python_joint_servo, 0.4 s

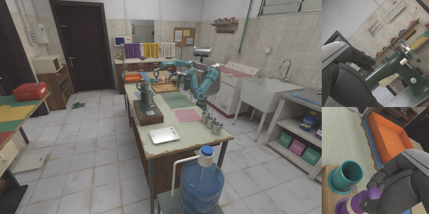R joints 69 79 -57 105 49 -80 71, 515 -513 943, 3 -2 -100, 71 -70 3, 20, tips 16 28 124, 21 60 125, 4 64 125. L joints 46 13 -7 136 6 -93 14, 557 226 1102, 64 0 -77, -77 0 -64, 96, tips 15 12 123, 21 -106 124, 4 -106 125. Torso joints 248. Base. Camera 1195 1628 1576, -30 -84 -46, -94 33 1
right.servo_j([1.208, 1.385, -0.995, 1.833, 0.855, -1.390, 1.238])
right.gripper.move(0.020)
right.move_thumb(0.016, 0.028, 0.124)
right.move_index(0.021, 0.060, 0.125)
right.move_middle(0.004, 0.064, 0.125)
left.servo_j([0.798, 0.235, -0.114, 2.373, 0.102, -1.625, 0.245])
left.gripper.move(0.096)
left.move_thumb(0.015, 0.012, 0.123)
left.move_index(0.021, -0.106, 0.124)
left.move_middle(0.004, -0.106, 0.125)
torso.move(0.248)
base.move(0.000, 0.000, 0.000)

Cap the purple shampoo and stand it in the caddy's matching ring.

right.servo_j([1.186, 1.385, -1.004, 1.830, 0.841, -1.365, 1.253])
right.gripper.move(0.005)
right.move_thumb(0.018, 0.045, 0.119)
right.move_index(0.020, 0.049, 0.121)
right.move_middle(0.004, 0.058, 0.122)
